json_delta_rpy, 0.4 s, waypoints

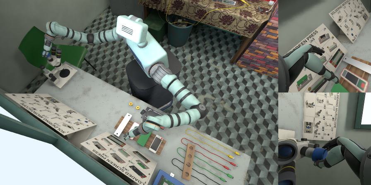R 683 -381 301, 56 -33 -76, 53 85 2, 44, tips 16 10 105, 18 67 106, 3 66 106. L 404 435 229, 5 -31 -95, -100 -10 -2, 81, tips 13 10 103, 18 -89 104, 3 -90 105. Base. Camera 432 674 1159, -18 -43 -89, -87 49 -5

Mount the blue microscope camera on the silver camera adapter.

{"right": {"position": {"x": -12.2, "y": 7.2, "z": 17.3}, "grip": 0.74, "thumb": {"thumb_x": -1.5, "thumb_y": -6.5, "thumb_z": -1.0}, "index": {"index_x": 0.0, "index_y": 9.2, "index_z": -1.1}, "middle": {"middle_x": 0.0, "middle_y": 9.5, "middle_z": -1.0}}, "left": {"position": {"x": -0.3, "y": 0.0, "z": 0.1}}}
